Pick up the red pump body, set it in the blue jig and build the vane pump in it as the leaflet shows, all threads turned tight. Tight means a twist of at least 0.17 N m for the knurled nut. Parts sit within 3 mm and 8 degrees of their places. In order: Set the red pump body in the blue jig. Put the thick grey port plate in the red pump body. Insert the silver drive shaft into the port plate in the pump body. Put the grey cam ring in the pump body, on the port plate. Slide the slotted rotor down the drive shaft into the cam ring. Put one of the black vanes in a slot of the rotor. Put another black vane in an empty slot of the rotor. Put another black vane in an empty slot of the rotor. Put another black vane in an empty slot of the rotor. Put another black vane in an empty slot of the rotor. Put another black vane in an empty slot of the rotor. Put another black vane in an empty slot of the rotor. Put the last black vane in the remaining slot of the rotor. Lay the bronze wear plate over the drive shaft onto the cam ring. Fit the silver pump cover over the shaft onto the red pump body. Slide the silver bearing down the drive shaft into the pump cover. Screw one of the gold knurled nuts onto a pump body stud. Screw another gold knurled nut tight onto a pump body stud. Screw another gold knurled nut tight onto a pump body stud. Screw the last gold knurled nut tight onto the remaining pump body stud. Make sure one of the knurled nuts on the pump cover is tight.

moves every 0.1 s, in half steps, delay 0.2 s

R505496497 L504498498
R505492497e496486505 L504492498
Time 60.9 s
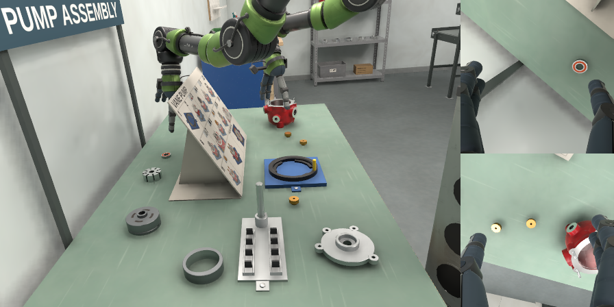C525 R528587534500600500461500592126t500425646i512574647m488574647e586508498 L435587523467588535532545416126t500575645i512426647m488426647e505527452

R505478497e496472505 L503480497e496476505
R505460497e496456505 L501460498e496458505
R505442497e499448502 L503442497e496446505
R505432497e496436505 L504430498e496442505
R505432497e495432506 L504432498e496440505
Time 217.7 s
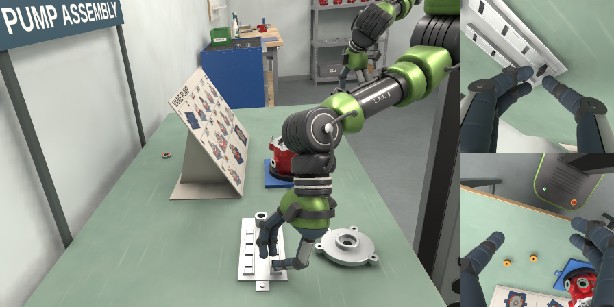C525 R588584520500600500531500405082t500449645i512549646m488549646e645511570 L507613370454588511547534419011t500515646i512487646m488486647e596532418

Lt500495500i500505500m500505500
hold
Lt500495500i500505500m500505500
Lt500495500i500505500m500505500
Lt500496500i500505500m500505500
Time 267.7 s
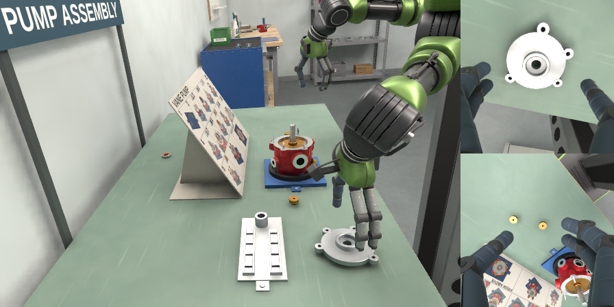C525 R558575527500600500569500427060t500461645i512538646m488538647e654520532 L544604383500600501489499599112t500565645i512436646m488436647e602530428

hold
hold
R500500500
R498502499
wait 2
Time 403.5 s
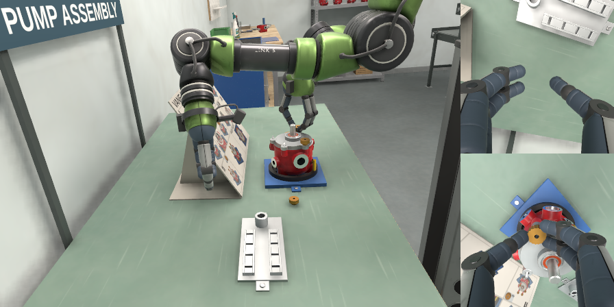C525 R537590477499600499557499418013t500482644i512512646m488513646e612532520 L478584399500600500513500401030t500524645i512477647m488477646e562528416

R502498501501414498500t500498500i500502500m500501500
R502498501500374500500t500497500i500503500m500502500
R503498503502362501500t500497500i500503500m500503500
R503498503500358503500t500498501i500501500m500501500
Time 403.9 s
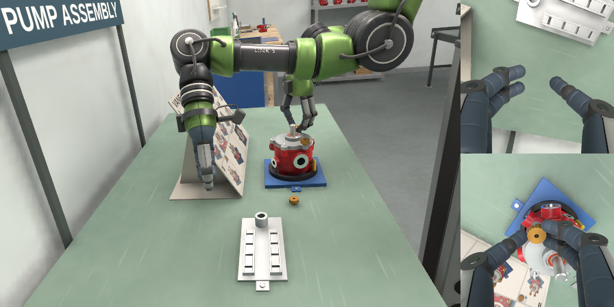C525 R536590477501600499575499434018t500479644i512515646m488514646e615532522 L478584399500600500513500401030t500524645i512477647m488477646e562528416

R502498501500362503500t500503500i500497500m500497500
R500498500500368503500t500508498i500493498m500493498
R500498500499410504500t500504500i500500501m500500501
R500498500497488503500t500501500i500499500m500499500
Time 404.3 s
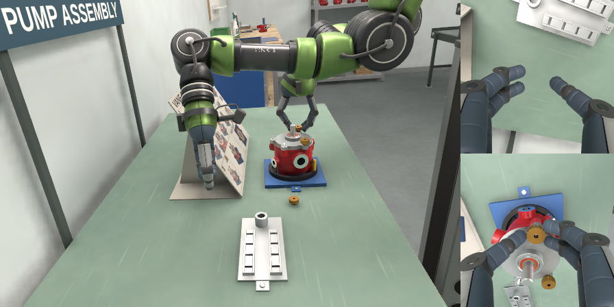C525 R537590477501600501600499507017t500479645i512514646m488513646e624532529 L478584399500600500513500401030t500524645i512477647m488477646e562528416

R502498501499562502500t500505498i500495498m500495498
R502500501499612502500t500510496i500490496m500490496
R502498501499618502500i500492497
R500498500500586503500t500511497
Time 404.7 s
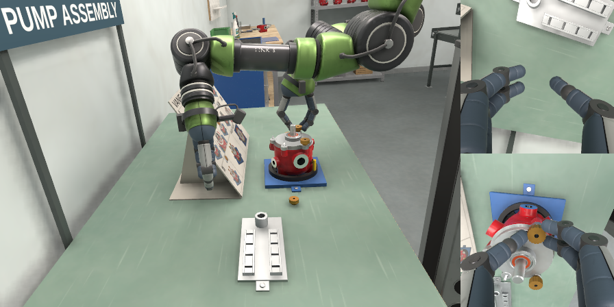C525 R537590477501600500600499495015t500481644i512513646m488513646e623532528 L478584399500600500513500401030t500524645i512477647m488477646e562528416

Rt500510497m500491497
Rm500490496
R500498500500506500500
hold
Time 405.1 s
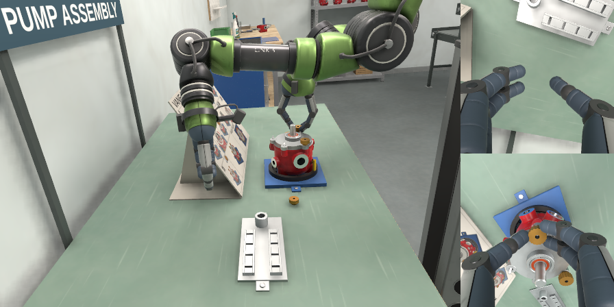C525 R536590478500600500591500459013t500482644i512512645m488514646e619532526 L478584399500600500513500401030t500524645i512477647m488477646e562528416

hold
R501498498500530500500
R501498498500554500500t500516493i500488495m500483493
R501498498500552500500t500525488i500482492m500476489
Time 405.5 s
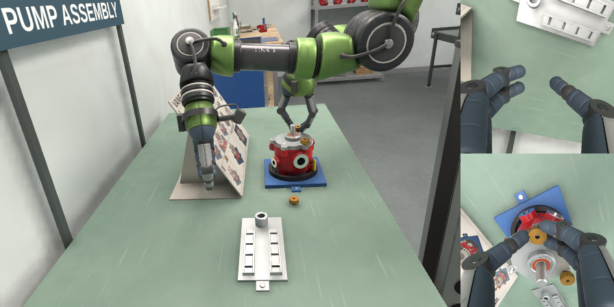C525 R536590478500600500589500455013t500482644i512512645m488514646e619532525 L478584399500600500513500401030t500524645i512477647m488477646e562528416

Rt500525487i500482491m500476488
Ri500482491
hold
hold
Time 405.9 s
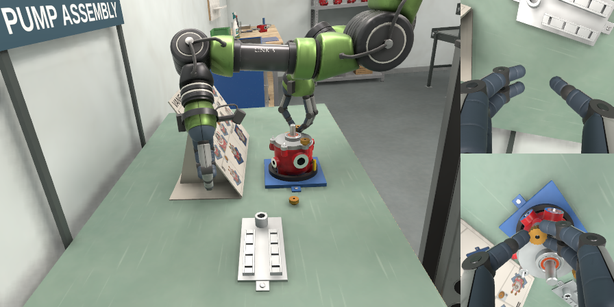C525 R536590478500600500577500437012t500483644i512511645m488513646e616532523 L478584399500600500513500401030t500524645i512477647m488477646e562528416

R502498501500530500500
R502498501500554500500
R502498501500554500500
hold
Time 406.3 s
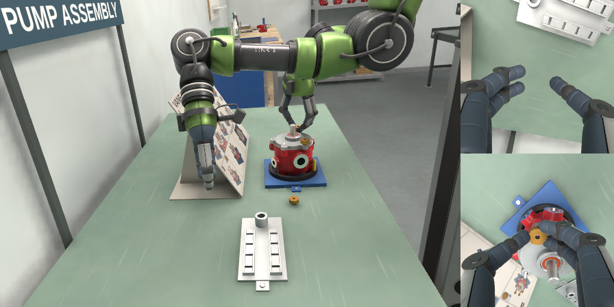C525 R536590478500600500565500424012t500483644i512511645m488513646e614532521 L478584399500600500513500401030t500524645i512477647m488477646e562528416

hold
hold
hold
R502498501500530500500
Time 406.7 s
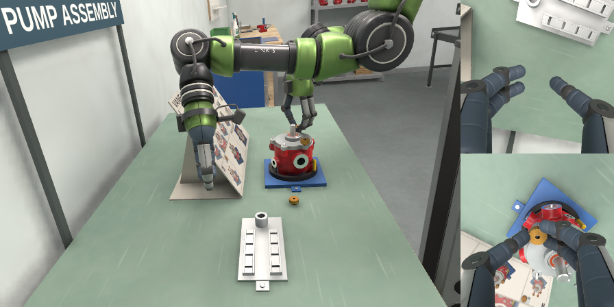C525 R537590478500600500558500419012t500483644i512511645m488513646e612532520 L478584399500600500513500401030t500524645i512477647m488477646e562528416

R502498501500556500500
R502498501500554500500
R498496499i500485493m500473487
hold
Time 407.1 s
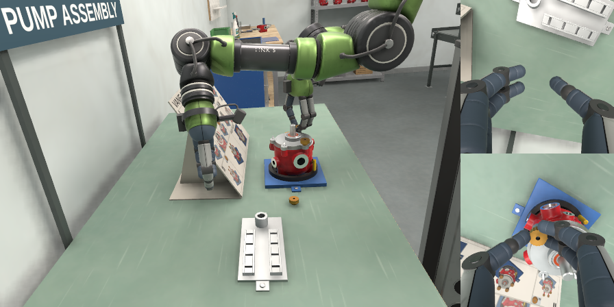C525 R537590478500600500540500408011t500484643i512508644m488515646e610532518 L478583399500600500513500401030t500524645i512477647m488477646e562528416

hold
hold
Rt500518492i500490495m500478490
Rt500506498i500497499m500492498
Rt500499500i500501500m500501500
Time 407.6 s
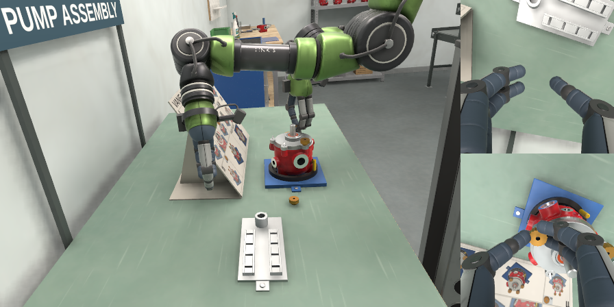C525 R537590478500600500535500406013t500482643i512509645m488517647e609532517 L478583399500600500513500401030t500524645i512477647m488477646e562528416

Rt500498500i500502500m500502500
Rt500497500i500503500m500502500
Rm500502500
hold
Rt500501499i500501499
Rt500503500
hold
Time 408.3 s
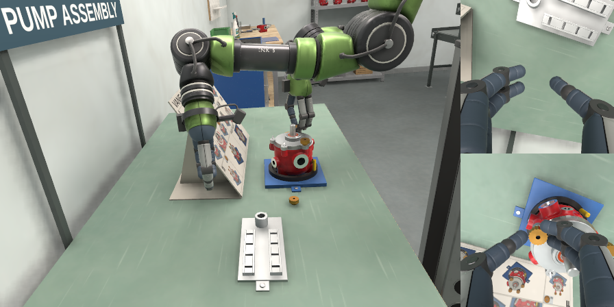C525 R537590478500600500535500406019t500480643i512513645m488519647e609532517 L478584399500600500513500401030t500524645i512477647m488477646e562528416

hold
hold
R504500501t500497500i500506500m500504499
R507500501t500495501i500509501
Rt500494502i500510502m500503500
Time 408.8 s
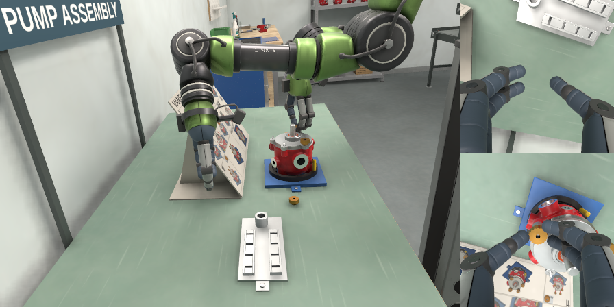C525 R536590478500600500534500406020t500481644i512516645m488520647e609532517 L478584399500600500513500401030t500524645i512477647m488477646e562528416

Ri500505501
Rt500498501i500502501
hold
hold
R504480501500496500500t500501500i500499500 L489492482
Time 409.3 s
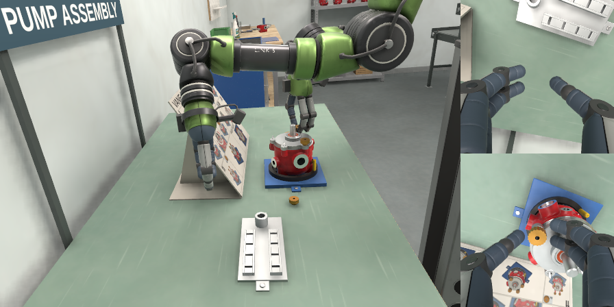C525 R537590478500600500535500406031t500475646i512524646m488523647e609532517 L478584399500600500513500401030t500524645i512477647m488477646e562528416

R505458497500488500500 L473486458500502500500
R507438482500464500500 L451476425500506500500
R509430463501438498500 L433468400500508500500
R502434433501420498500 L422460379500508500500
R492444408503412500500 L416456368500508500500
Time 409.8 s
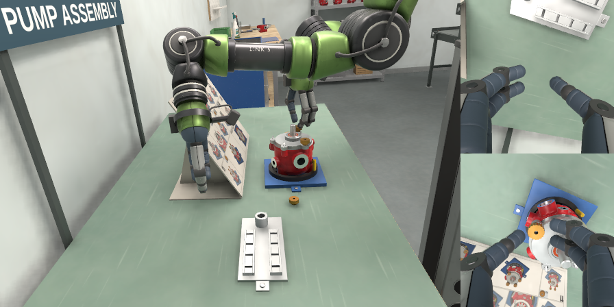C525 R538583476500600500545500411030t500476646i512523646m488523647e610532518 L473581391500600500511500401030t500524645i512477647m488477646e555526414

R481472385501408498500 L417456370499510502500
R474502374501408498500 L423460378499510502500
R468536372498410499500 L439466402499508502500
R466562375497414497500 L457474428499506502500
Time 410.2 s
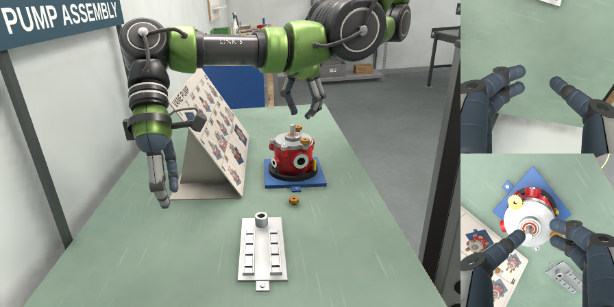C525 R536576461501600502583500444030t500476646i512523646m488523647e607531512 L459575369501600500506500400030t500524645i512477647m488477646e540517405

R465588388496416499500 L477482459
R468604400494418500500 L492490482
R470610418493424502500
R474606432495432503500
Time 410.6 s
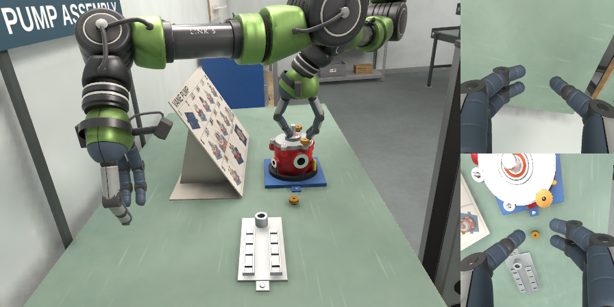C525 R529589438502600503600498497030t500476646i512523646m488523647e601529503 L451571357501600500502500400030t500524645i512477647m488477646e534512400

R479586448495446503500
R487564460495460503500
R494538476496476502500
hold
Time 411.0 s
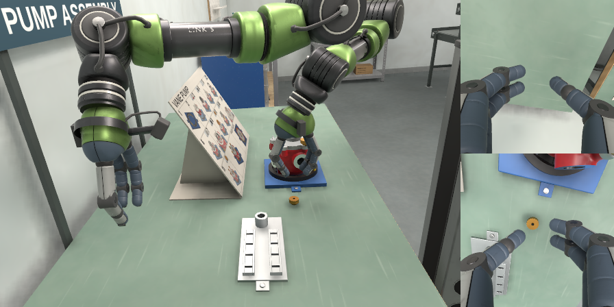C525 R525603428501600501596499529030t500476646i512523646m488523647e595526497 L451571357500600500502500400030t500524645i512477647m488477646e534512400

hold
hold
hold
hold
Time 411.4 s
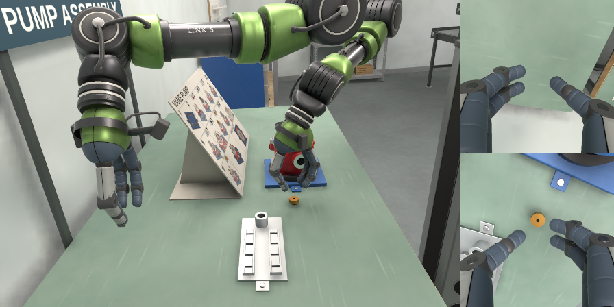C525 R525606426500600500593500536030t500476646i512523646m488523647e594526496 L451571357500600500502500400030t500524645i512477647m488477646e534512400

hold
hold
L503496503
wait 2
L503496503
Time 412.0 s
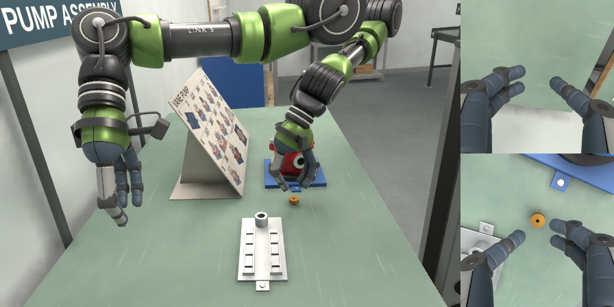C525 R525607426500600500593500536030t500476646i512523646m488523647e594526496 L451571357500600500502500400030t500524645i512477647m488477646e534512400

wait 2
R502514501
R500530503
R502544504
R502548504
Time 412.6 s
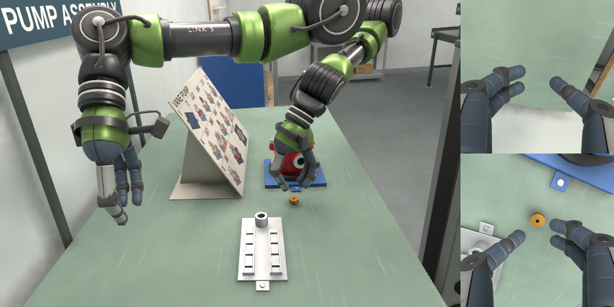C525 R525608426500600500593500536030t500476646i512523646m488523647e594525496 L451571357500600500502500400030t500524645i512477647m488477646e534512400

R500542503
R500532503
R503518503
hold
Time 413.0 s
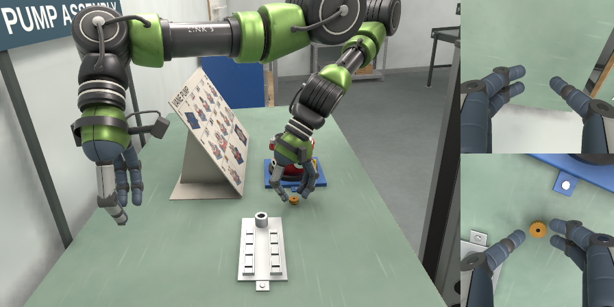C525 R524616427500600500593500536030t500476646i512523646m488523647e591524493 L451571357500600500502500400030t500524645i512477647m488477646e534512400

hold
Rt500504500i500496500m500495500
Rt500505500
Rt500505500i500496500m500495500
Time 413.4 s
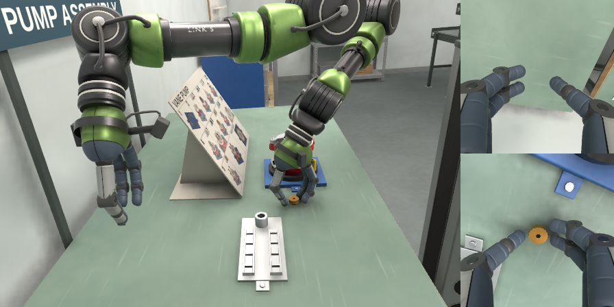C525 R524617427500600500593500536029t500476646i512523646m488523647e591524493 L451571357500600500502500400030t500524645i512477647m488477646e534512400

Rt500505500i500495500m500495500
Rt500505500m500495500
Rt500505500i500495500m500495500
Rt500501500i500499500m500499500
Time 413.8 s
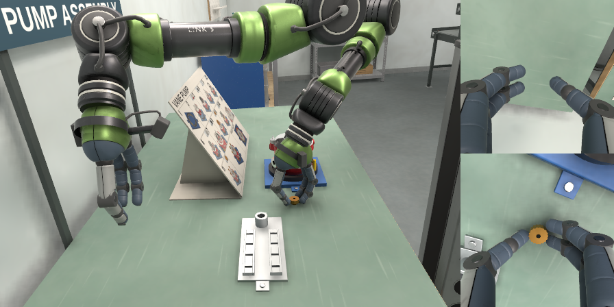C525 R524617427500600500593500536018t500483646i512518646m488517647e591524493 L451571357500600500502500400030t500524645i512477647m488477646e534512400

R502500501t500505498i500497499m500495498
Rt500510495i500493497m500492496
Rt500514494i500490497m500489496
R502498501i500491497
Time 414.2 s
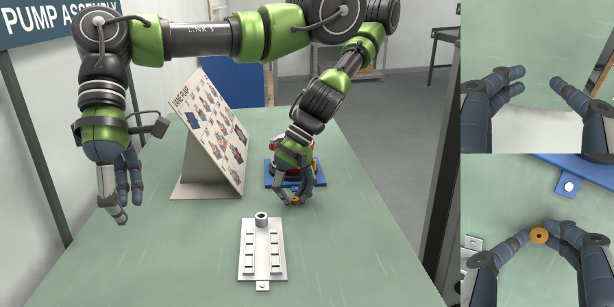C525 R524617427500600500593500536015t500484646i512517647m488516647e591523493 L451571357500600500502500400030t500524645i512477647m488477646e534512400

R502492501i500490496m500489496
R502486501
R503482503
R503482503
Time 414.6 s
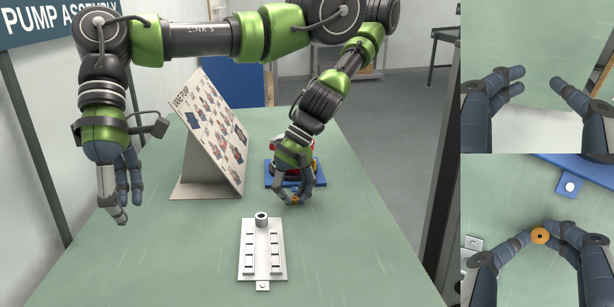C525 R524617427500600500593500536013t500485645i512516646m488516647e591524493 L451571357500600500502500400030t500524645i512477647m488477646e534512400

R503486503
hold
R503496500
hold
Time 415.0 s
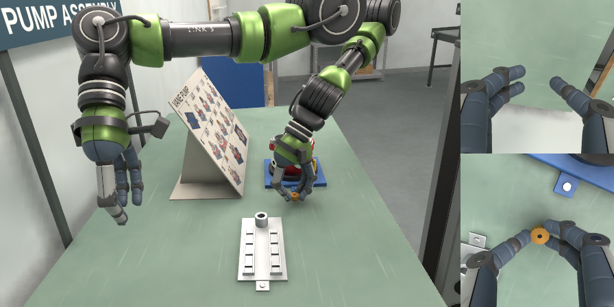C525 R524614427500600500593500536013t500485645i512516646m488516647e592524494 L451571357500600500502500400030t500524645i512477647m488477646e534512400

hold
R501480511500502500500
R500458524500506500500
R500426540500510500500
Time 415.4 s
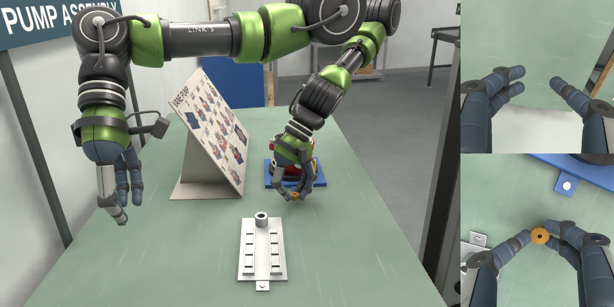C525 R524614427500600500593500536013t500485645i512516646m488516647e592524494 L451571357500600500502500400030t500524645i512477647m488477646e534512400

R501402551500512500500
R502386565500514500500
R503380579500516500500
R502392589500514500500
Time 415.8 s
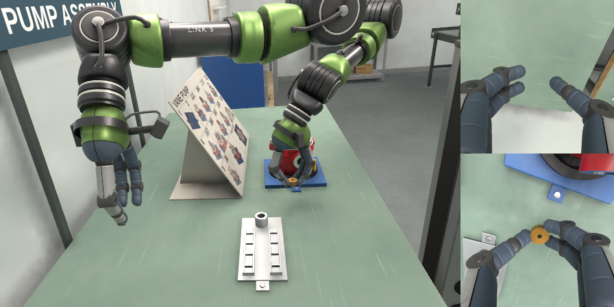C525 R524602433500600500595500531013t500485645i512516646m488516647e598528503 L451571357500600500502500400030t500524645i512477647m488477646e534512400

R499412592501512498500
R499440584501508498500
R499462565500506500500
R500480543502504501500
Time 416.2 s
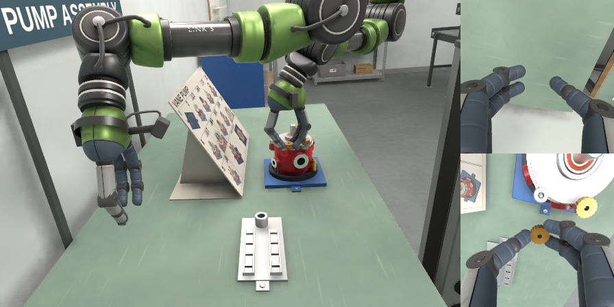C525 R524585447500600499597500523013t500485645i512516646m488516647e604531512 L451571357500600500502500400030t500524645i512477647m488477646e534512400

hold
hold
hold
hold
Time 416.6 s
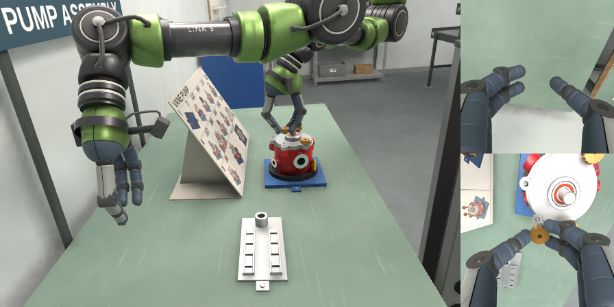C525 R523582454500600500598500521013t500485645i512516646m488516647e606531514 L451571357500600500502500400030t500524645i512477647m488477646e534512400

R500514503
R499528504
R499534504
R499528504t500511496
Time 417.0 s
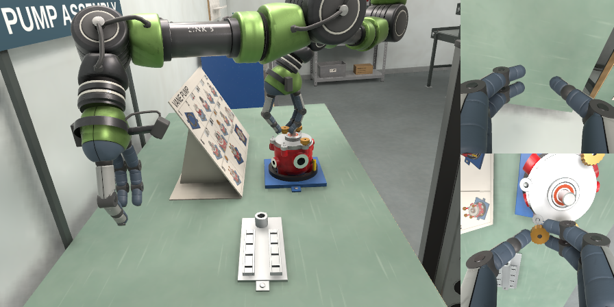C525 R523583454500600500598500521013t500485645i512516646m488516647e606531514 L451571357500600500502500400030t500524645i512477647m488477646e534512400

R500520503
R502516501
R502514501
R503512503
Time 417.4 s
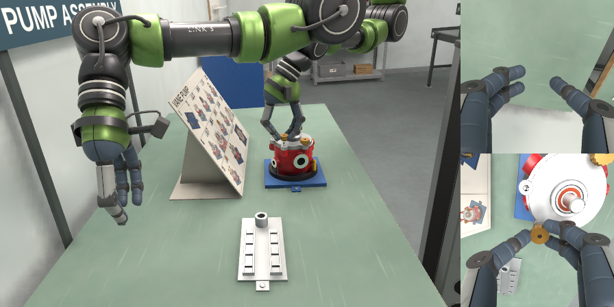C525 R522588454500600500598500521013t500485645i512516646m488516647e606531514 L451571357500600500502500400030t500524645i512477647m488477646e534512400

R503508503
hold
hold
hold
